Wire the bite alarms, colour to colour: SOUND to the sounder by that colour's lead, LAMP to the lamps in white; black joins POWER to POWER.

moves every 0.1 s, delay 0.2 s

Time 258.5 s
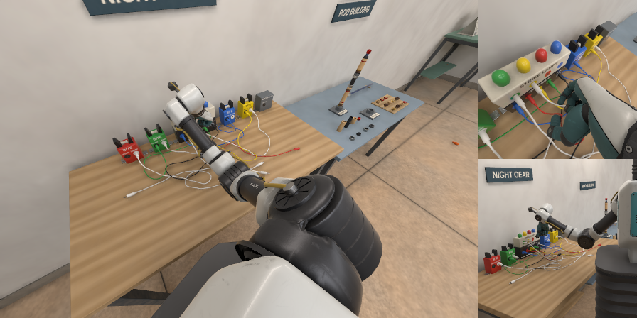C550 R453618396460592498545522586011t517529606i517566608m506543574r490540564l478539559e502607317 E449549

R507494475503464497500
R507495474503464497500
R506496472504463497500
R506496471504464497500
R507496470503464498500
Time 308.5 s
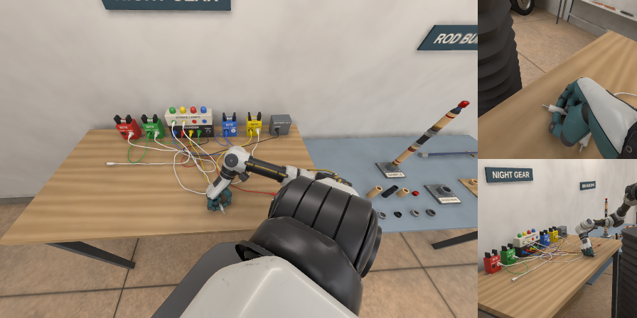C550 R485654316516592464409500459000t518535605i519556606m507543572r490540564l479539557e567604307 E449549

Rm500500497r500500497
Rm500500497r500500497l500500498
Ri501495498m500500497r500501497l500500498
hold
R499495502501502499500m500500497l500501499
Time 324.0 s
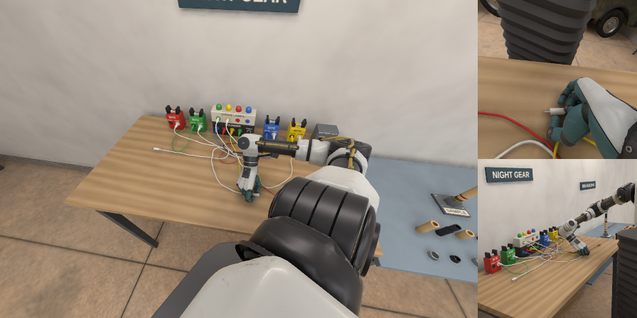C550 R519654329533592479447500415013t518527606i517567608m507543574r490540566l478539560e574582319 E449549

Rt500505501i501495501
hold
Ri500495500
Ri500495500
Rt499502500i500495500
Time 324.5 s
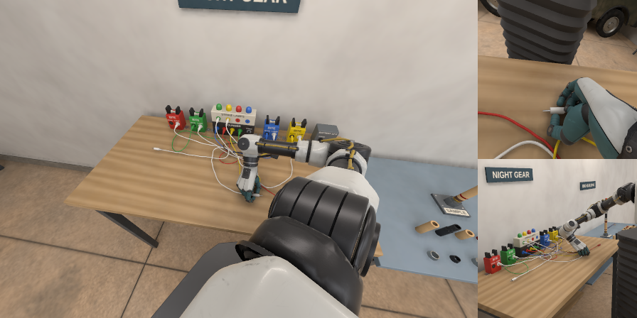C550 R519654329533592479447500415007t518530607i518562608m507543574r490540566l478539560e574583319 E449549

Rt499502500i500495500
Rt499499499i500499499
Rt500507496i501493496m500500498r500500499l501500499
Rt501514493i503487492m500500497r500500497l501500497
Rt502518491i504484490m500500497
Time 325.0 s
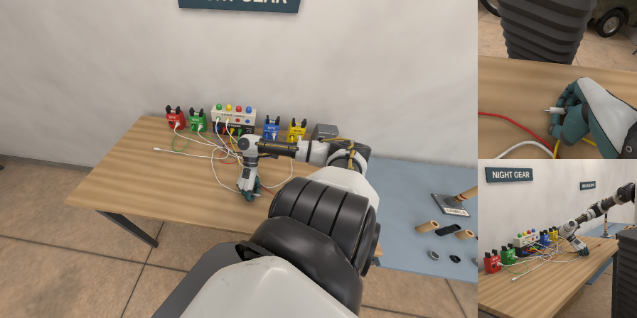C550 R519654329533592479447500415004t518531606i518558608m507543574r490540566l478539560e574582319 E449549

Rt501512494i502489494m500500497r500500497l501500497
Rt501510496i502491496m500500497r500500497
Rt500506497i500494497m500500497r500500497l501501498
Rt500507496i498493497m500500497r500500497l500500498
Rt501509495i500491496m500500497r500500497l500500498
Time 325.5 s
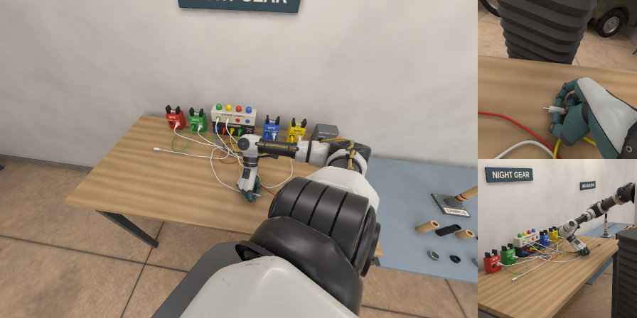C550 R519654329533592479447500415000t518534606i521555607m507543569r490540561l479539555e574583319 E449549

Rt500506497i501494497m500500497l500500498
Rm500500497r500501498l500501498
R498495502m500501498
R496486505499501499500t501507496i502492496m500501498r499501498l500501499
R489476513499506499500t500506497i501494497l500501499
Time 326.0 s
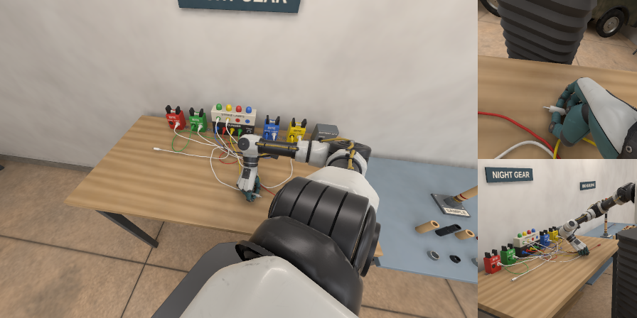C550 R519654329533592479447500415001t518534606i519556607m507544564r490541558l479540552e574583319 E449549

R479468523500514499500t500504498i501495498m500501499r500501499
R473470531501523499500r500502499l500501499
R472478533501529498500
R474488534501532498500t500505497i501494497
R474492534502534499500t500506496i501493496
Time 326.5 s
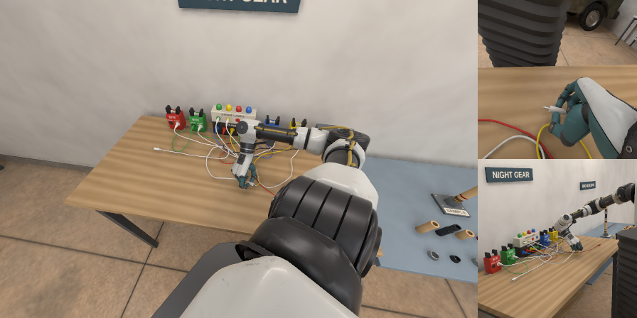C550 R512643338530592473430501428002t518534606i519556608m507545562r490542556l478542551e572577324 E449549

R473494535502534499500t500507495i501492495
R473494536501534499500t500509495i501491495
R472495536500533500500t501509495i502490495
R474495534501529501500t501510494i502490494
R478496529502522501500t501510495
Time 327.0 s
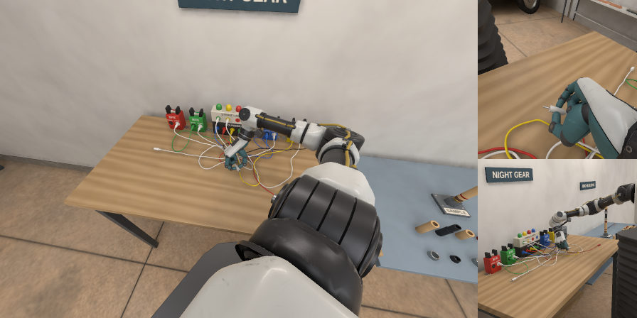C550 R498639355513591461403504476001t518534606i519556607m507545562r490543556l478542550e569577326 E449549

R482496521502515500500
R487497513501508500500
R493498505501503500500t500506497i501493497
Rt500503498i501496498
hold
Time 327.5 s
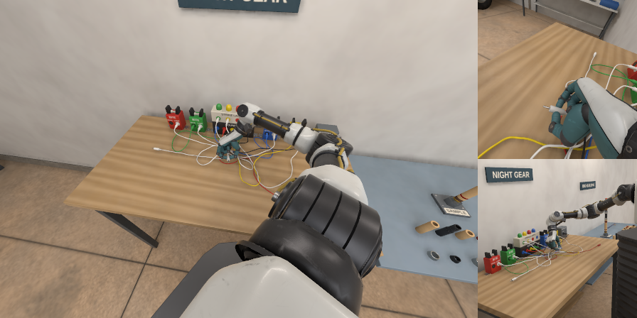C550 R489638366501592460400503504001t518534606i519556607m507545562r490543556l478542550e564583326 E449549

hold
R500498499 B502503499
R500498499 B509511495
B519522490
B529532486
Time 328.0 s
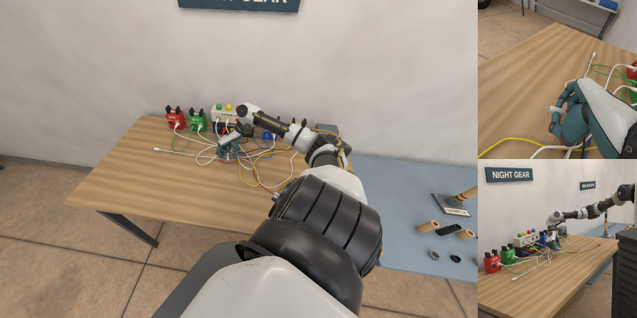C550 R489638366501592461400503504002t518534606i519556608m507545562r490543556l478542550e563584326 E449549

B536541483
B540545480
B541546479
B539543481
B532537484
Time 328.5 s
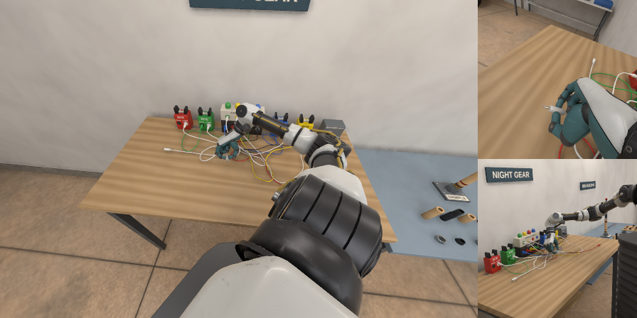C550 R489638366501592461400503504002t518534606i519556608m507545562r490543556l478542550e566584327 E449549

B525528488
B515517492
hold
hold
hold
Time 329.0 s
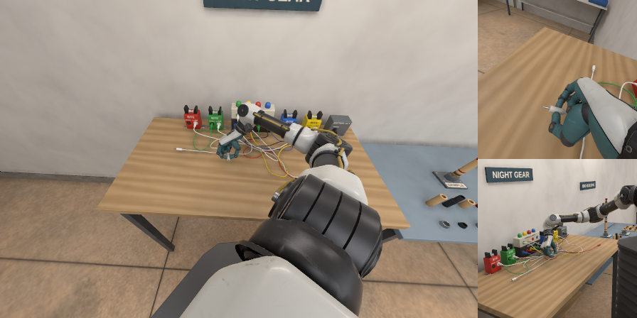C550 R491638367502592461400504504002t518534606i519556608m507545562r490543556l478542550e567583326 E449549

hold
hold
hold
hold
hold
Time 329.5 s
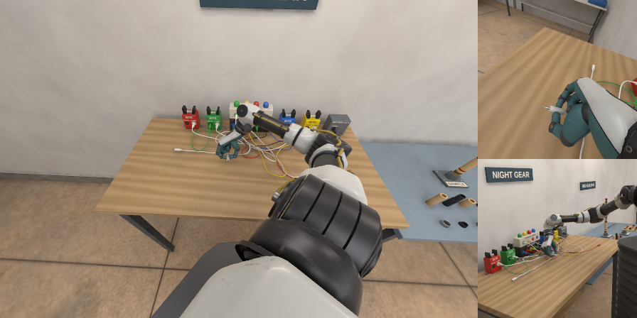C550 R489638366501592461400503504002t518534606i519556608m507545562r490543556l478542550e563584326 E449549

hold
hold
hold
R502496503501504496500
R506495509501510492500
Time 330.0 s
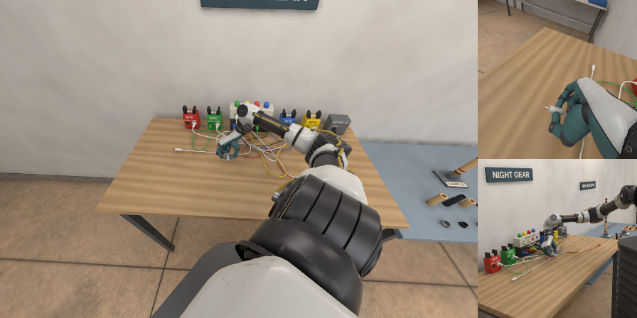C550 R489638366501592461400503504002t518534606i519556608m507545562r490543556l478542550e564584326 E449549

R509494516501519488500
R509494520500526485500
R509494523500531483500
R507494523500533484500
R507495521501534485500t500504498i501494496
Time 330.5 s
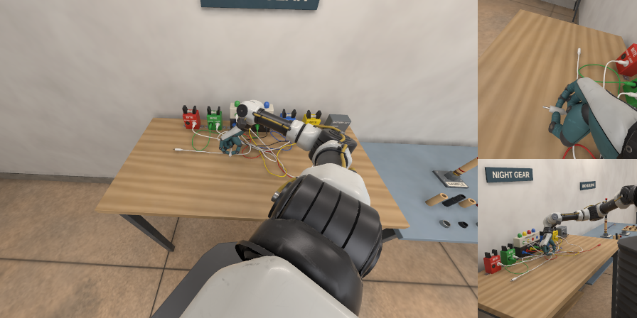C550 R493637373506592460407520530002t518534606i519556608m507545562r490543556l478542550e566580326 E449549

R507495520502535486500t500503499i501495497
R508494519502536487500t500504498i501494496
R509494518503536489500t500503498i501495497
R509493516504536491500
R509493515505536492500
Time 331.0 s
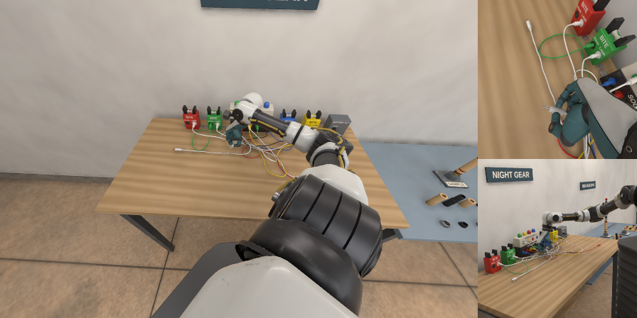C550 R497635383504591458444537574002t518534607i519556607m507545562r490543556l478542550e564582326 E449549

R510493515506536493500
R511493514507536494500
R513492513508536495500t500505497i501494497
R515492512509536496500t500506496i501493496
R516492511510536497500t500505497i501494497
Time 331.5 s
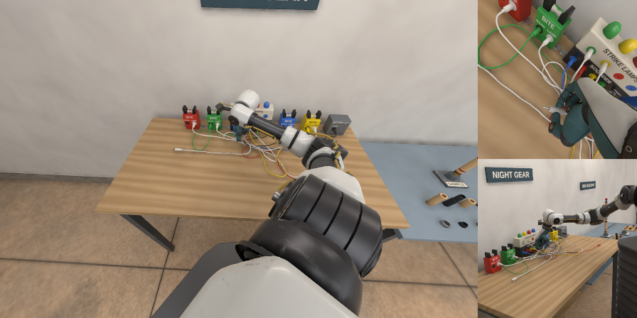C550 R501632391492594468500532595002t518534606i519556607m507545562r490543556l478542550e562587325 E449549

R518492510510536498500t500503498i500495497
R520491509511536499500i500495498
R522492509511536499500
R524492508512536499500
R525492508512535500500i501494497
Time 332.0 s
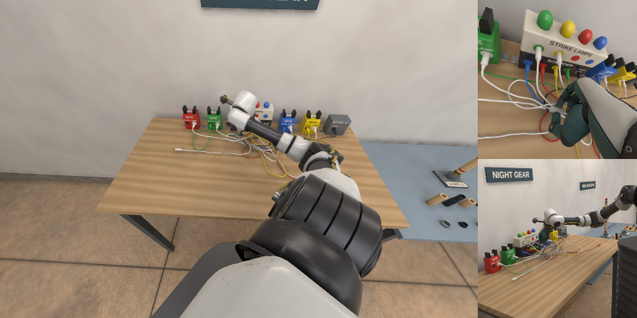C550 R510629398483598491555517582002t518534606i519556607m507545562r490543556l478542550e561590324 E449549

R526493507513535501500t500505498i501493496
R526495507513535502500t500503498i501494496
R527497507513535503500i501495497
R527499509512534504500
R527499514511532505500
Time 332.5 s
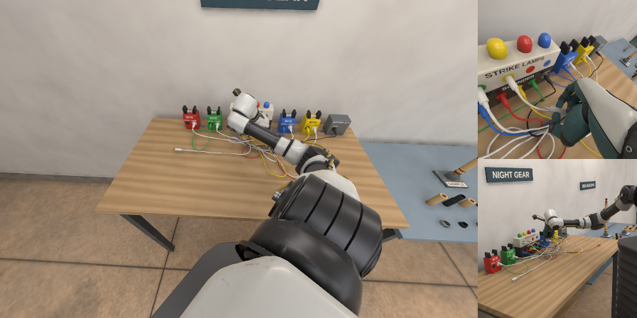C550 R522627403485597521592505539002t518534606i519556607m507545562r490543556l478542550e559593322 E449549

R527500518509529506500
R522500520505520505500
R516502518502510504500
R508501511500503502500
hold
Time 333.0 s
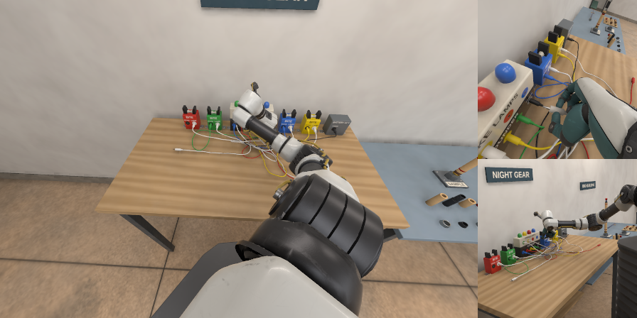C550 R534627412491591540599511497002t518534606i519556607m507545562r490543556l478542550e554594324 E449549

hold
hold
hold
hold
R499499499
hold
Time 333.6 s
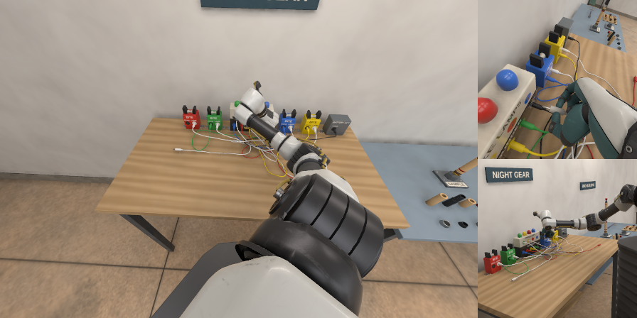C550 R536628414491591540599512495002t518534606i519556607m507545562r490543556l478542550e553594325 E449549

hold
hold
R500497502499503500500
R501497506497506500500
R500498509494509500500
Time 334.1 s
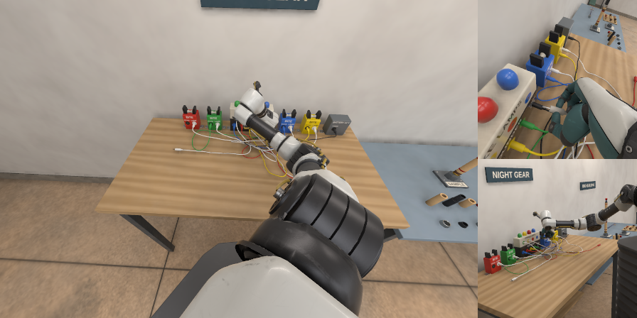C550 R536628414491591540599512495002t518534606i519556607m507545562r490543556l478542550e552594325 E449549

R500498510492510500500
R500498512494508500500
R500497513497504499500
R501498510t499503498
R500498507
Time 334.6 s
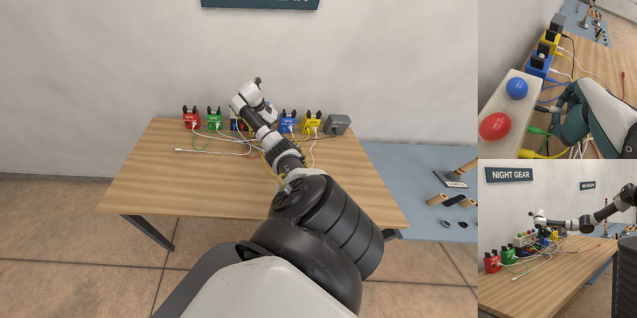C550 R536628419495595532598511481002t518534606i519556607m507545562r490543556l478542550e536594330 E449549

R501498505
R500498504
hold
hold
R500497500t500504498i501494497
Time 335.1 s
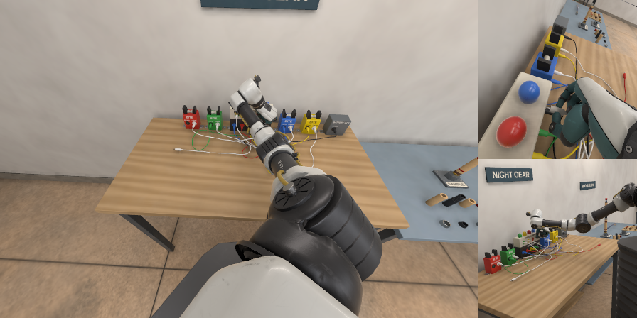C550 R536628423496595531598510481002t517534606i519556607m507545562r490543556l478542550e529591333 E449549

Rt501505497i502493496
Rt501506496i502492495
Rt501507496i502491495
Rt501508496i501490495
Rt501509496i501489494
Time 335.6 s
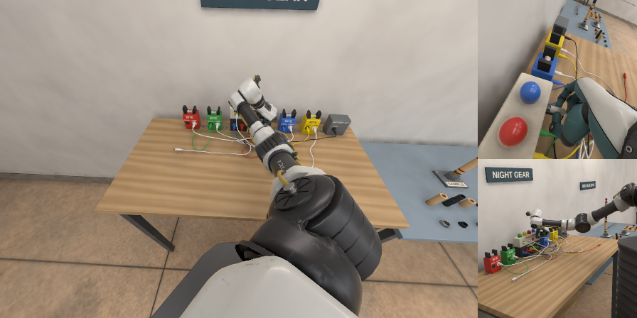C550 R536628423496595531598510481001t517534606i520556607m507545562r490543556l478542550e528590334 E449549

R499498500501501500500t502515492i502484490m500500501r500500501l500500501
R499498500502502500500t503521487i504480485
R499498502502503500500
R500498505501504499500t503523486i505478484r500500499
R500497508500505500500
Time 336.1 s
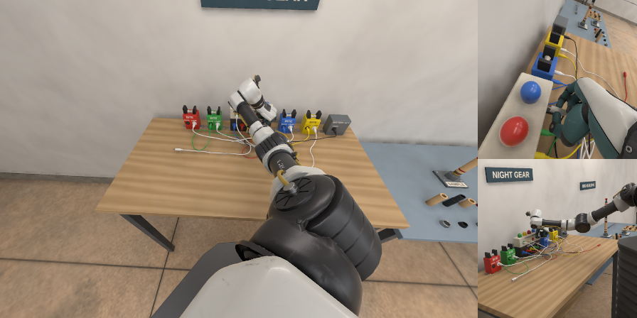C550 R536628424496594533597511480000t517535606i519556607m507545563r490543557l478542551e528590334 E449549

R499497508499506500500m500500499
R499496508500505500500
R499497509
R499497509
hold
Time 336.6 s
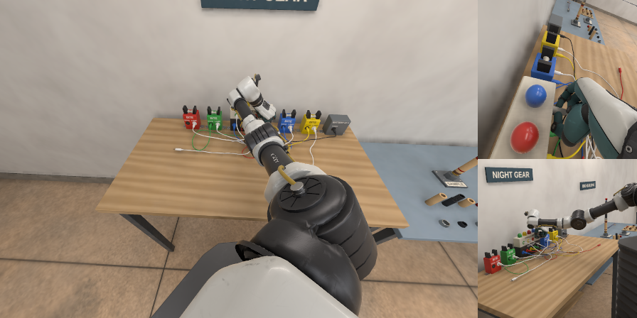C550 R536628427499595532595510471000t514536606i519556608m507545562r490543556l478542551e519584338 E449549

hold
hold
R499497501500500500500t504511494i503488493
R500498499t500500499i500499500
R500498498t500498500i500502500
R499497498t500496501i500503500
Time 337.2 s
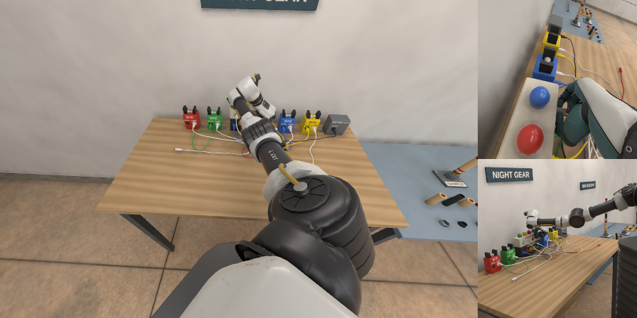C550 R536628428500595532595510471000t513536605i518556608m507545562r490543556l478542551e516581339 E449549

R496492496501500500500t501491501i499508500m500499503r500499502l500500501
R491487492501499499500t503492501i499508500m500499506r500497503l501497503
R479486484501495497500t504497500i499507499r500498506l500499503
R465489476500490496500i500502499m499500506r500499504l501498505
R450492472501481496500t502501500m499500506r500500503l501499504
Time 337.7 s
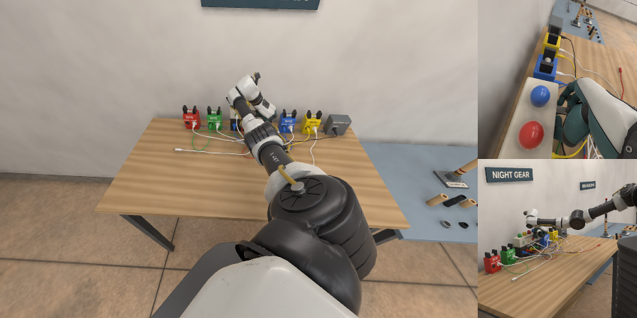C550 R535626426500595533595510472012t513528606i517565608m507544565r490541558l478541553e519584336 E449549

R442492474503474497500i500498500r500500502l501499504
R439495477503468499500i500498500m500500503r500500502
R440498480502466500500r500500502
R442503482500465501500r500500502l500500501
R443507483500464501500r500500502
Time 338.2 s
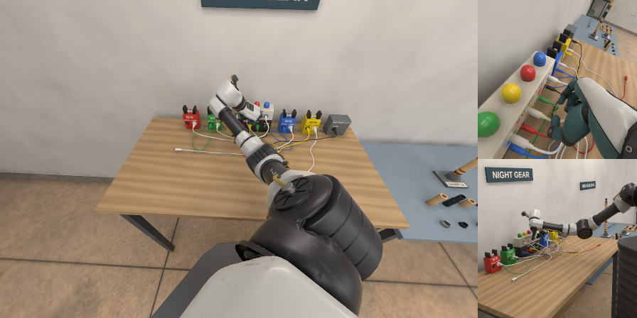C550 R512622416494594535600505504012t517528606i517567608m506544573r490540563l479539559e521599327 E449549

R443511483499464500500
R444513483500464500500
R443513483501465500500
R442513482502464500500
R440513482502465501500
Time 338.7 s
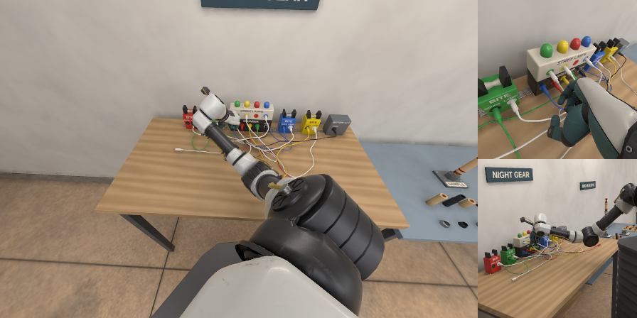C550 R484627408476594525581505558012t517528606i517566608m506544574r490540566l479539560e517609318 E449549

R438514481503465501500
R437516481504468501500
R438517481504471501500
R443517482503477502500
R449517484502482502500
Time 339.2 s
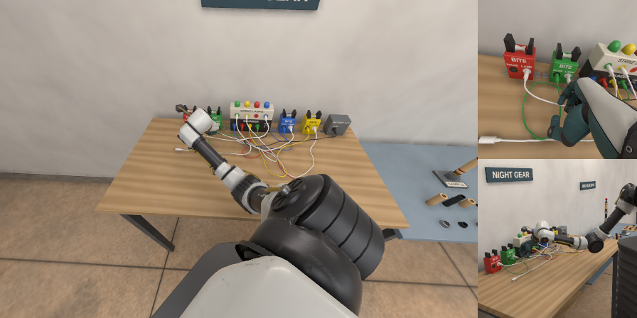C550 R455634400465593511536502593012t517528606i517566608m506544574r490540566l479539560e509615309 E449549

R462515488501489502500
R474512492501494501500
R487506495
hold
hold
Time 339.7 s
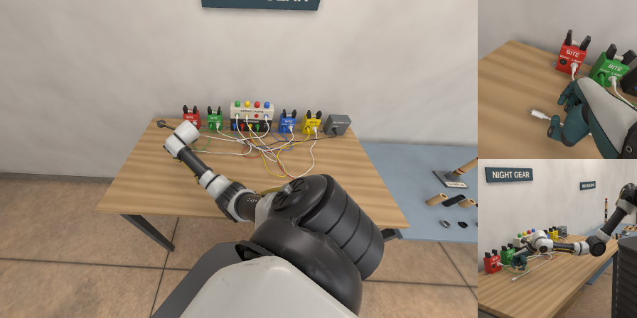C550 R433642393461592504510500599012t517528606i517566608m506544574r490540566l479539560e498615303 E449549

hold
hold
hold
R501498499
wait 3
R495503499
R490508500
R486516500
